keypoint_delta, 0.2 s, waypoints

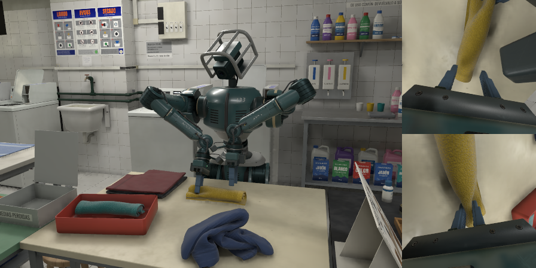R -21 552 1396, -15 89 -42, -28 -45 -85, 15. L 122 500 1355, -5 98 -17, 29 18 94, 53. Base. Camera 1397, 0 22 98, 100 2 0

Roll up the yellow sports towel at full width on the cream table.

R500501500498497494502504507 L506503520492502475493487479 B500500500
